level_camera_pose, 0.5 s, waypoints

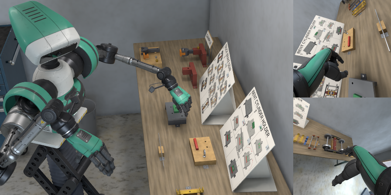R -205 938 1004, 0 100 0, 94 0 -34, 96, tips 15 -12 123, 21 106 124, 4 106 125, -13 107 122, -28 104 102. L 125 1320 1763, 22 97 7, -56 7 83, 17, tips 15 -24 124, 15 -68 126, 6 -44 74, -10 -40 66, -21 -39 60. Base. Camera 1425, -3 57 82, 100 4 0
R449734501500600500594500466096t500500500i500500500m500500500r500500500l500500500 L531830691522597507444507583017t500500500i500500500m500500500r500500500l500500500 B500500500

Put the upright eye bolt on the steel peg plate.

L541829660510599505407507537014t500498501i500501500m500500501r500500501
